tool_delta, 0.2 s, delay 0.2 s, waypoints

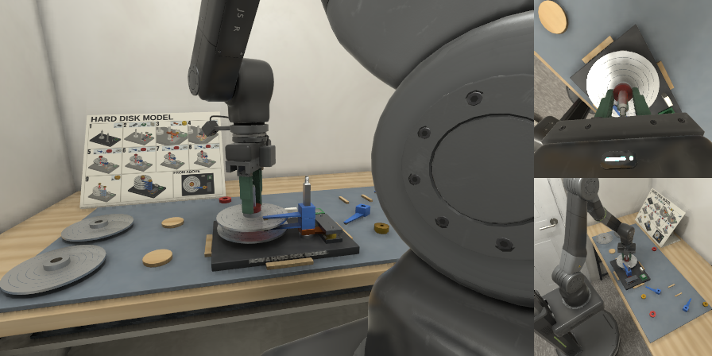R -34 173 493, 0 100 0, 34 0 94, 33. Base. Camera 261, -1 24 97, 100 3 0

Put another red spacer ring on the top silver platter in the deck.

R500500500500499500515 B500500500
